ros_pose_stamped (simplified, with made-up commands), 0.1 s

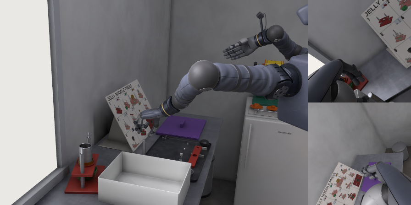R 458 109 503, 38 84 -38, 81 -50 -30, 96, tips 15 -12 123, 21 106 124, 4 106 125, -13 107 122, -28 104 102. L 413 561 175, 15 20 -97, -70 -67 -25, 30, tips 15 -25 125, 23 -69 125, 6 -69 125, -10 -40 66, -22 -39 60. Base. Camera -732 1150 711, 84 -46 -30, -47 -88 4
right_pose: {position: {x: 0.4583, y: 0.1092, z: 0.5034}, orientation: {x: -0.764, y: -0.331, z: -0.410, w: 0.374}}
right_gripper: {position: 0.0960}
right_thumb: {thumb_x: 0.0149, thumb_y: -0.0121, thumb_z: 0.1231}
right_index: {index_x: 0.0211, index_y: 0.1057, index_z: 0.1242}
right_middle: {middle_x: 0.0039, middle_y: 0.1063, middle_z: 0.1253}
right_ring: {ring_x: -0.0126, ring_y: 0.1067, ring_z: 0.1216}
right_little: {little_x: -0.0282, little_y: 0.1044, little_z: 0.1022}
left_pose: {position: {x: 0.4133, y: 0.5610, z: 0.1755}, orientation: {x: -0.914, y: 0.386, z: -0.028, w: 0.123}}
left_gripper: {position: 0.0296}
left_thumb: {thumb_x: 0.0151, thumb_y: -0.0245, thumb_z: 0.1246}
left_index: {index_x: 0.0234, index_y: -0.0691, index_z: 0.1252}
left_middle: {middle_x: 0.0063, middle_y: -0.0693, middle_z: 0.1254}
left_ring: {ring_x: -0.0097, ring_y: -0.0401, ring_z: 0.0663}
left_little: {little_x: -0.0215, little_y: -0.0390, little_z: 0.0601}
base: {forward: 0.0000, left: 0.0000, turn_left: 0.000}

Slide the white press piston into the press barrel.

right_pose: {position: {x: 0.4580, y: 0.1092, z: 0.5035}, orientation: {x: -0.763, y: -0.331, z: -0.410, w: 0.374}}
right_thumb: {thumb_x: 0.0149, thumb_y: -0.0120, thumb_z: 0.1231}
left_pose: {position: {x: 0.4135, y: 0.5574, z: 0.1738}, orientation: {x: -0.915, y: 0.384, z: -0.029, w: 0.122}}
left_thumb: {thumb_x: 0.0152, thumb_y: -0.0244, thumb_z: 0.1248}
left_index: {index_x: 0.0235, index_y: -0.0692, index_z: 0.1256}
left_middle: {middle_x: 0.0061, middle_y: -0.0691, middle_z: 0.1257}
left_ring: {ring_x: -0.0097, ring_y: -0.0403, ring_z: 0.0667}
left_little: {little_x: -0.0214, little_y: -0.0390, little_z: 0.0602}
